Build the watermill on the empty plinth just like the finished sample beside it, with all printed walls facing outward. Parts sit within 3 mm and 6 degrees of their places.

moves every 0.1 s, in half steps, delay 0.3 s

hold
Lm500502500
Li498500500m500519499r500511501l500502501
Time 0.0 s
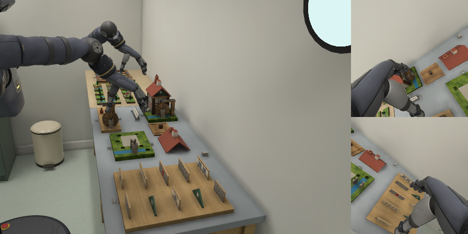C523 R465588473500600500594500534096t515488623i521606624m504606625r487607622l472604602e389535404 L457585584500600500406500467096t515512623i521394624m504394625r487393622l472396602e381570628

Li496500500m500544485r500542494l502524507
Li495500500m501556462r502564467l506554496
Lm502542456r503552448l507562468
Li498500500m502519468r502525453l504539454
hold
Lm501502493l500499483
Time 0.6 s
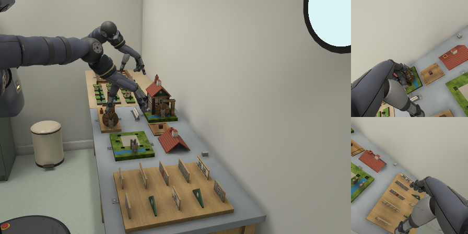C523 R465588473500600500594500534096t515488623i521606624m504606625r487607622l472604602e389535404 L457586584500600500406500467074t515512623i516395624m505452592r489456592l477449599e381570628

Lm500500495r500499497
Rm500498500 Lr500500498l501501497
Ri498500500m500481499r500489501l500498501 Lr500499499l501500499
Ri496500500m500456485r500458494l502476507 Ll501500499
Ri495500500m502444462r502436467l506446496
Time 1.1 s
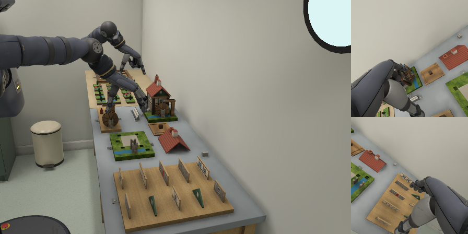C523 R466588473500600500594500534096t515488623i521606624m504606625r487607622l472604602e389535404 L457586584500600500406500467072t515512623i516395624m506456575r490460567l478461561e381570628

Rm502458456r503448447l507438468
Ri498500500m502481468r502475456l504461454
Rl502488462
Rm500498493
Rt500501500i499499500m500500495r500501495l501500494 Lt500499500i500501500
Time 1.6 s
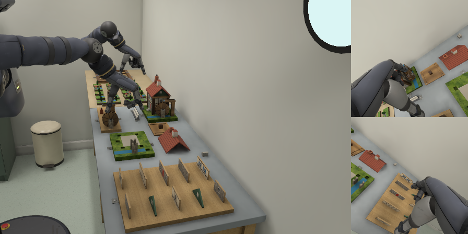C523 R465588473500600500594500534071t515488623i516604624m506544582r490540575l478538577e389535404 L457586584500600500406500467072t515512623i516395624m506456574r490460566l479461560e381570628

R500498500t500509501i499491501 L500498500t500491501i500509501
R500496500t500512501i500489501l500500499 L500496500t500489501i500511501
R500494500t500515501i500485501 L500494500t500485501i500516501
Rt500513500i500487500 Lt500487500i500514500
Rt500513500i500487500 Lt500487500i500513500
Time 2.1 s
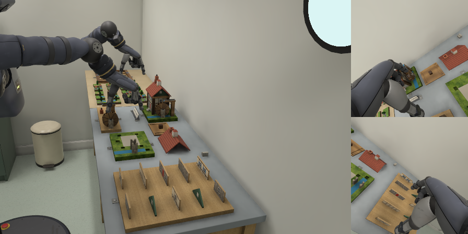C523 R466587473500600500594500534060t515495624i515597625m506544574r490540567l479539560e389535404 L457585584500600500406500467060t515505624i516403625m506456574r490460566l479461560e381569628

Rt500514500i500488500 Lt500487500i500513500
Rt500513500i500488500 Lt500487500i500513500
Rt500511500i500488500 Lt500489500i500512500 B501500501
Rt500509500i500488500 Lt500491500i500504500 B510500505
Rt500508500i500490500 Lt500497500 B524500511
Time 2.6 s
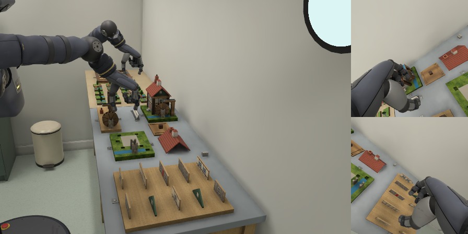C523 R466587473500600500594500534030t515516624i515577625m506544574r490540567l479539560e389535404 L457585584500600500406500467030t515485624i516424625m506456574r490460566l479461560e381569628

Rt500508500i500495500 Lt501493498i501510498m500500499r500500499l500500499 B536501517
Rt500503500i500497500 Lt500499500i499503500m500500501r501500500l500500499 B539501518
Rt500504500 Lt500491498i500509498m500500499r500500499 B531500513
Rt500505498i501493498m500500499r500500499l500500499 Lt499501501i499497501m500500501r500500501l500500501 B515500506
Rt500502499i500497499m501500500l501500500 Lt500494499i501506499m500500499r500500499l501500500
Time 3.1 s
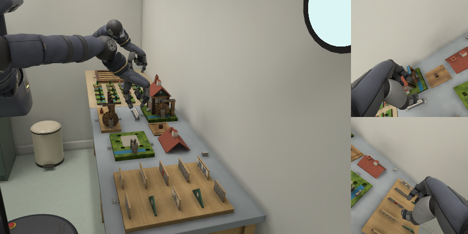C523 R481587485500600500593500538012t515528624i515565625m506544574r490540567l479539560e407535412 L467585595500600500407500462014t516475623i516435624m506456574r490460566l479461559e389569636

Rt499500500i500501500m500500501 Lt500503501i500496501m500500501r500500501l500500501
Rt500498501i499503501m500500501 Li499497501
Rt500499501 Lt500504501i499495501
hold
hold
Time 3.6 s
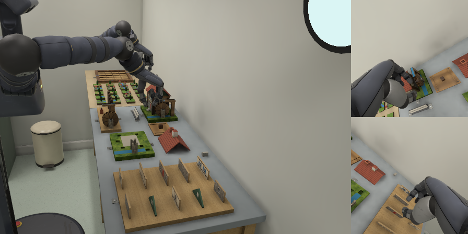C523 R482586487501600501592499539009t515530624i516563625m506544575r490540566l479539559e411535414 L467583597501600500408501461013t515473624i516434625m506457574r490460566l479461560e391569638

hold
hold
Lr500500499
R496498499 L496498499
R506504501
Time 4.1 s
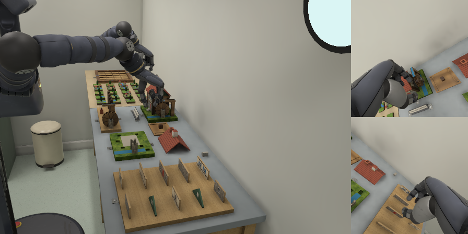C523 R485587488500600500592500539009t515530624i515564625m506544575r490540566l479539560e412534415 L470585598500600500408500461016t515475624i515432625m506456575r490460567l478461560e391569638

R507504495
R501500486498500500500e492496498
R497498477496500499500e486492497
R496498469494500499500e483494494
R500502461492500498500e479494492
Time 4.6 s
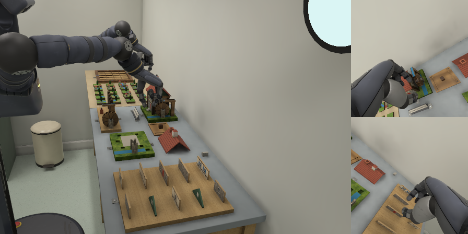C523 R485587486500600499592500539009t515530624i515564625m506544575r490540566l479539560e411535414 L470585598500600500408500461016t515475624i515432625m506456575r490460566l478461560e391569638

R503504454492498498500e474494489
R500504447494498499500e470496488
R496504440494500501500e466498487
R493504435492500500500e464498487
R491506431492500498500e460502484
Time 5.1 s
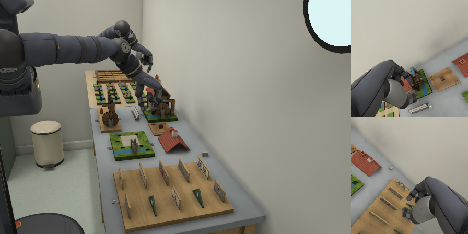C523 R485588475501600494592501540009t515530624i515564625m506544575r490540566l479539560e404533411 L469585598500600500408500461016t515475624i515432625m506456575r490460566l478461560e391569638

R490510427494500499500e456506483
R488516426496500501500
R484520425
R480522429498500502500e455516481
R475526432e457522481
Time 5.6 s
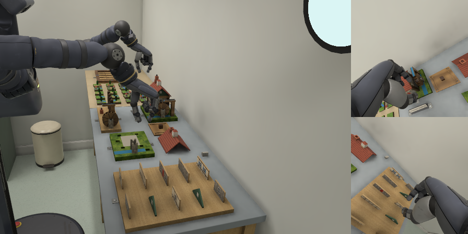C523 R482591455502599488592503539009t515530624i515564625m506544575r490540566l479539560e393535406 L469585598500600500408500461016t515475624i515432625m506456575r490460566l478461560e391569638

R474530436502500502500e456526483
R475536442504498503500e460530484
R474538448504498503500e464532485
R474540456504498501500e466534487
R475542464506496501500e470536488
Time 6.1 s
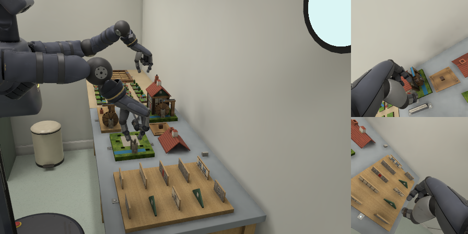C523 R476598436500599490591504540009t515530624i515564625m506544575r490540566l479539560e381542401 L469585598500600500408500461016t515475624i515432625m506456575r490460566l478461560e391569638

R477542473506496501500e474538489
R480540478506496501500e477532491
R481536484506496501500e481530494
R484532489506496501500e485528495
R487528493504496499500e489526496
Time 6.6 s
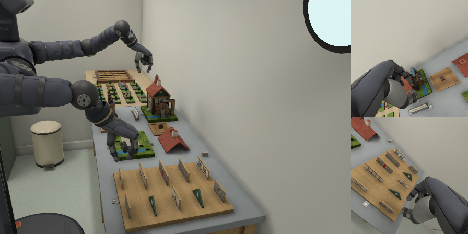C523 R470610427500600495590502543009t515530624i515564625m506544575r490540566l479539560e372551398 L469585598500600500408500461016t515475624i515432625m506456575r490460566l478461560e391569638

R491524496504496499500e493522496
R492518498e494512499
R496510501e498508500
R498504502
hold
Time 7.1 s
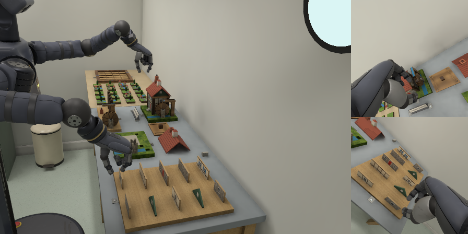C523 R466617425500600500589500546009t515530624i515564625m506544575r490540566l479539560e369558397 L469585598500600500408500461016t515475624i515432625m506456575r490460566l478461560e391569638

hold
L483500513500488500500
L463502529500474500500
L443514548500458500500e467494534
L427530561500444500500e450478547
L414544570500436500500e441462547
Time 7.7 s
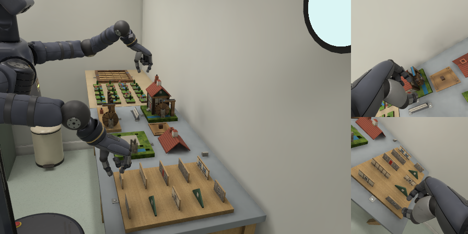C523 R466618425500600500589500546009t515530624i515564625m506544575r490540566l479539560e369558397 L467585600500600500411500455016t515475624i515432625m506456575r490460566l478461560e389570640

L409554576500430502500e436460546
L409562578500428502500e434464542
L407568577500428500500e436462534
L407572577500428502500e439466529
L409572576500430502500e445466521
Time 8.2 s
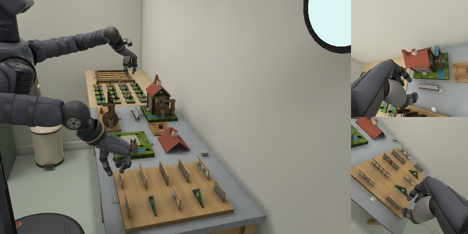C523 R466618425500600500589500546009t515530624i515564625m506544575r490540566l479539560e369558397 L445596617501600500449500414016t515475624i515432625m506456575r490460566l478461560e373561652

R500500500 L414570570500434502500e450468516
L424566562500442502500e458484514
L443558548500456502500e471506513
R500500500 L463548531500470502500e484518509
L481536514500484500500e493514505
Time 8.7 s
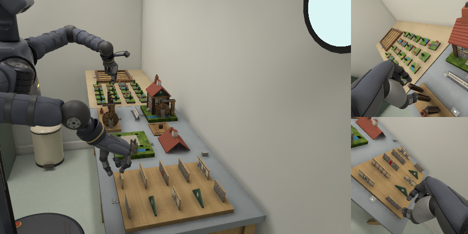C523 R466618425500600500589500546009t515530624i515564625m506544575r490540566l479539560e369558397 L420616638501600500512500401016t515475624i515432625m506456575r490460566l478461560e358554658

L495524505e500510502
L500512500
hold
hold
hold
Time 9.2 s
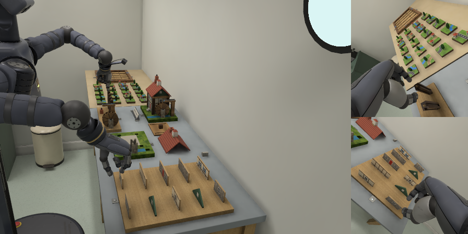C523 R466618425500600500589500546009t515530624i515564625m506544575r490540566l479539560e369558397 L413626643501600500531500405016t515475624i515432625m506456575r490460566l478461560e355557660

hold
L500492500
L500488500
L502492500
hold
L500506502
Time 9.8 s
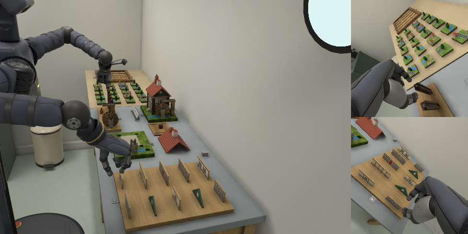C523 R466618425500600500589500546009t515530624i515564625m506544575r490540566l479539560e369558397 L413625643501600500530500405016t515475624i515432625m506456575r490460566l478461560e355557660

L500512502
hold
L500502500
hold
hold
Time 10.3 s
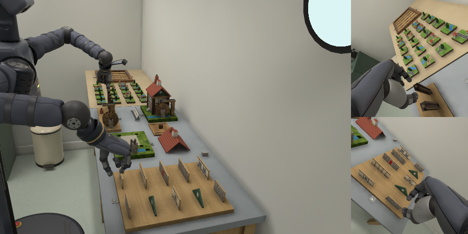C523 R466618425500600500589500546009t515530624i515564625m506544575r490540566l479539560e369558397 L413626644501600500530500405016t515475624i515432625m506456575r490460566l478461560e355558660

R513500515502502500500 L504516501t500495500i500505500
R528500532 L507532504
R545506550500506498500 L507534504t500495500i500505500
R558512565500508498500 L504526501t500496500i500506500
R569516575500510498500 Lt500496500i501506500
R574520580500510498500 L500502500t500496500i501506500
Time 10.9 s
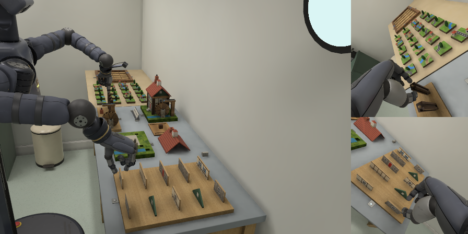C523 R472618432501600500590499544009t515530624i515564625m506544575r490540566l479539560e376558397 L415631644501600500531500405010t515471624i515436626m506456575r490460566l478461560e357560660

R573524582501510496500 L500500500t500498500
R573526582501512496500 Lt500496498i500505498m500500499r500500499l500500499
R575528584501512496500 Lm500500497r500500497l501500497
R575530584501510496500 L500498502t500493498i500506498
R575530582501510496500 L500492502i501505499m500500497r500500497
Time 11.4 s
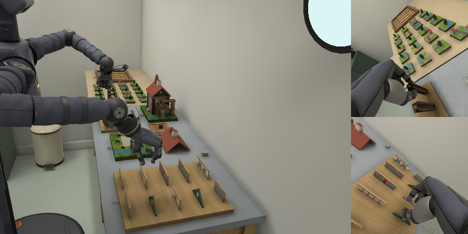C523 R492624454502600501593498535009t515530624i515564625m506544575r490540566l479539560e401566401 L415633644501600500530500405005t515469625i516441626m506456575r490460566l478461560e357561660

R572530580500510498500e588544559 L500480500m500500497r500499498l500499498
R567530575500510498500e578536561 L500464498
R560530567501510496500e564532558 L498450500
R543530549 L498434500e491464496
R528526532498504498500 L502424498e494446491
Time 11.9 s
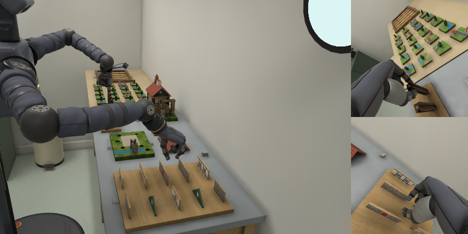C523 R512633477504600502596496526009t515530624i515564625m506544575r490540566l479539560e426579416 L415628644501600500530500405004t515468624i516441626m506456570r490459562l479460556e357559660

R513522515 L517420487500512500500e501444486
R504520503 L535422477500526500500t501495499i501507498m500500498r500500499l500500499e511440478
L559434461500544502500e526446473
R500504498 L580448447500560500500e537462471
L590464437500570500500e540476471
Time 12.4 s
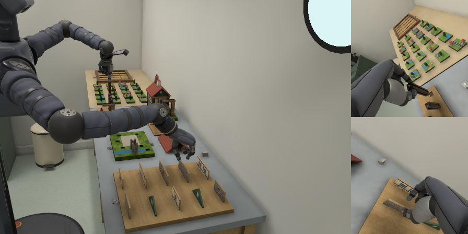C523 R519640485505600501597495523009t515530624i515564625m506544575r490540566l479539560e434585424 L419609642501600500521500402004t515468624i516441626m506456569r490459561l479460556e356545657

L592474429500576500500e540486475
L587486422500580498500e538502481
L582496419500580498500e538514485
L576504415500580498500e535516487
L571510412498580498500e536518485
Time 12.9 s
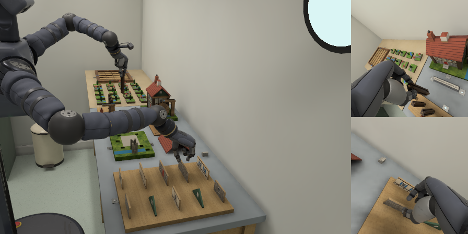C523 R519641485506600501597494523009t515530624i515564625m506544575r490540566l479539560e434585424 L442599624500600500456500410005t515468624i516442626m506456568r490459561l478460555e367539649

L564518407498582500500e536522485
L558522406498582500500e536524483
L550526402498580498500e538528481
L545530399498580498500e543534478
L539534396498580498500e546538473
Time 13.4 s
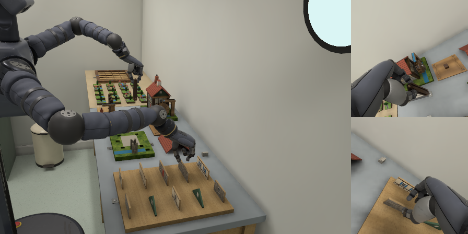C523 R519641485505600501597494523009t515530624i515564625m506544575r490540566l479539560e434585424 L461602599499600501406499466005t515468624i516442626m506456568r490459561l478460555e378544644

L532536392498580500500e549546467
L524536389498580500500e553552460
L521538386498580500500e555556450
L514540382498580500500e560562435
L508538381498578500500e558566424
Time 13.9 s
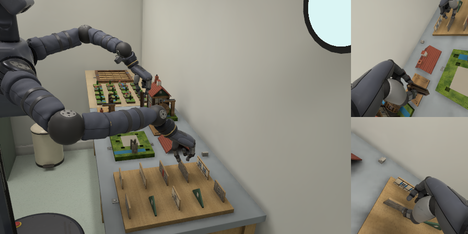C523 R519641485506600501597494523009t515530624i515564625m506544575r490540566l479539560e434585424 L472610570500600501409499541005t515468624i516442626m506456568r490459561l478460555e391554635

L502536388498572500500e549562420
L497536404498562498500
L494534427498546498500
L495528452500532500500t502494499i500505499
L497524477500516500500
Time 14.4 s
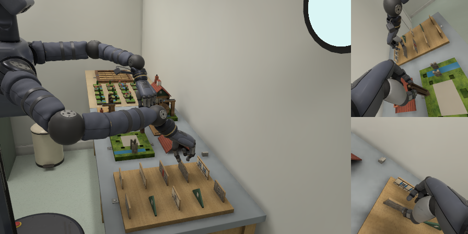C523 R519641485505600501597495523009t515530624i515564625m506544575r490540566l479539560e434585424 L474621539500600500456500590004t515468624i516442626m506456568r490459561l478460555e406570614

L499520494
L500512502
hold
hold
hold
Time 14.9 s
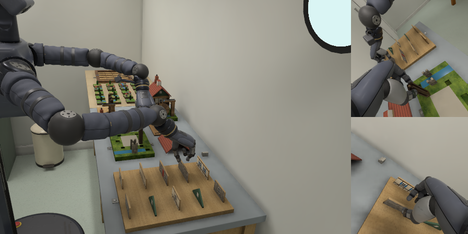C523 R519641485505600501597494523009t515530624i515564625m506544575r490540566l479539560e434585424 L473627533500600500470500595004t516468625i516441626m506456568r490459561l478460555e408576607

L504502503494506499500
L509506506490510498500
L507508506
L502506502
L498504498500502500500
L498506498
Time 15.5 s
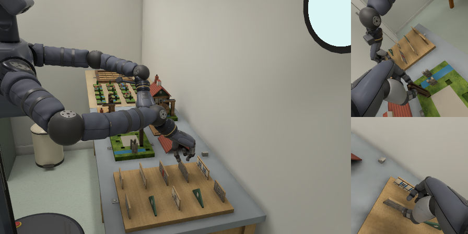C523 R519641485505600501597494523009t515530624i515564625m506544575r490540566l479539560e434585424 L474628533501600496474504596004t517468625i516441626m506456568r490459561l478460555e408579607

L500508500t499495499i501506498
L500510502
L500512502
L500518502
L500516500
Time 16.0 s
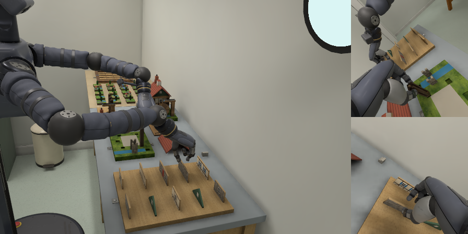C523 R519641485505600501597494523009t515530624i515564625m506544575r490540566l479539560e434585424 L474630533501600496475504597004t516468625i516442626m506456568r490459561l478460555e408580607

L500512500
hold
hold
hold
L500496500
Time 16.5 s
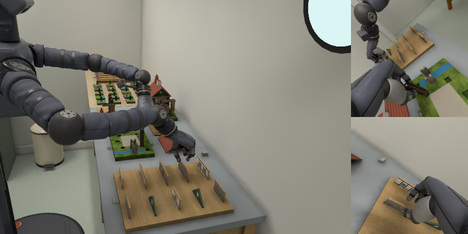C523 R519641485505600501597494523009t515530624i515564625m506544575r490540566l479539560e434585424 L474633533501600496475504597005t515468625i516442626m506456568r490459561l478460555e408582607

L500492500
L500486500e502484500
L500486500
L500492500
L498498500
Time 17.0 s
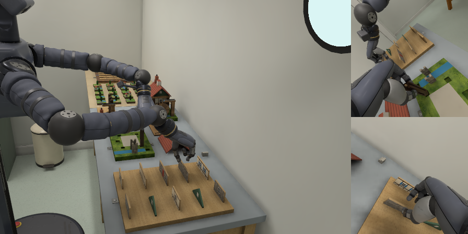C523 R519641485505600501597494523009t515530624i515564625m506544575r490540566l479539560e434585424 L474631533501600496475504597005t515469625i516442626m506456568r490459561l478460555e408581607

hold
hold
hold
Lt502494498
L500502500502496500500
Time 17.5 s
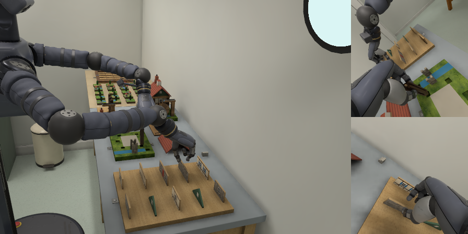C523 R519641485505600501597494523009t515530624i515564625m506544575r490540566l479539560e434584424 L474630533501600496475504597005t515469625i516442626m506456568r490459561l478460555e408580607

L500506498506492499500
L498506498508492500500
L498504498
L500506500500498500500
L500508500
L500508500t500494499
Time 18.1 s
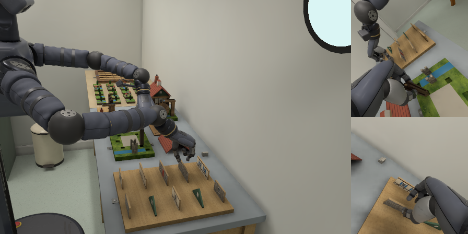C523 R519641485505600501597494523009t515530624i515564625m506544575r490540566l479539560e434584424 L474631533501600500470500595004t516468624i516442626m506456568r490459561l478460555e408578607

L500508500
L498510500
L498516502
L500518502
L500516502
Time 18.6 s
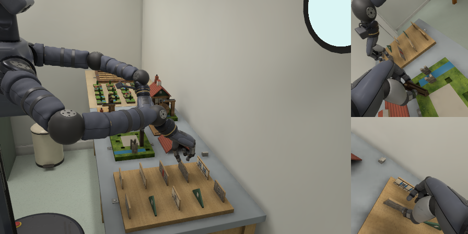C523 R519641485506600501597494523009t515530624i515564625m506544575r490540566l479539560e434584424 L474633533501600499470501595004t516468625i516442626m506456568r490459561l478460555e408580606

R500500500 L500516502
hold
hold
hold
L499510504
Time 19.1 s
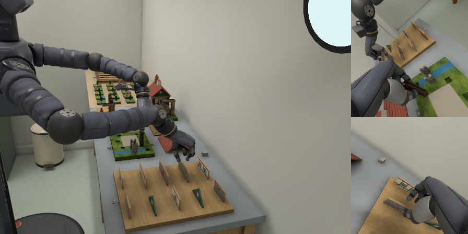C523 R519640484506600501597494523009t515530624i515564625m506544575r490540566l479539560e434584424 L474635533501600499469501595005t516469625i516442626m506456566r490459561l478460555e408581606

L499506504
L499496504
L499488504
L500484502t499494498
L498484500
hold
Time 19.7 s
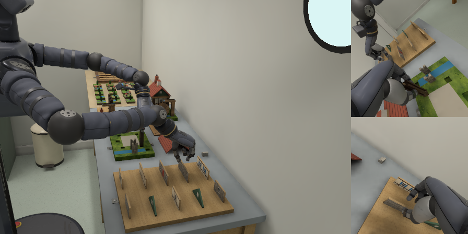C523 R519641485505600501597494523009t515530624i515564625m506544575r490540566l479539560e434585424 L474634533501600500470501595005t516469625i516442626m506456567r490459561l478460555e408580607

hold
hold
hold
hold
L498504500495500497500
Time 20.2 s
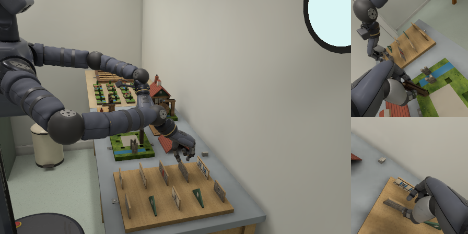C523 R519641485505600501597494523009t515530624i515564625m506544575r490540566l479539560e434584424 L474632533501600500470501595005t516469625i516442626m506456567r490459561l478460555e408579607

L498510502491500494500
L497512504
L500508502498502500500
L500508500
L500510498
L500512500
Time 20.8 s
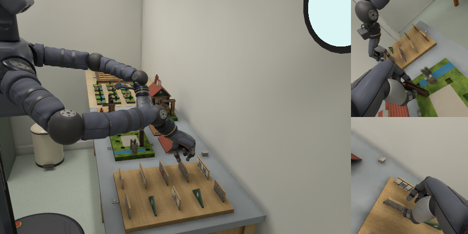C523 R519641485505600501597494523009t515530624i515564625m506544575r490540566l479539560e434584424 L474634533503600495470505595005t516469625i516442626m506456567r490459561l478460555e407582609

L500514502
L500512502
L500510500
hold
hold
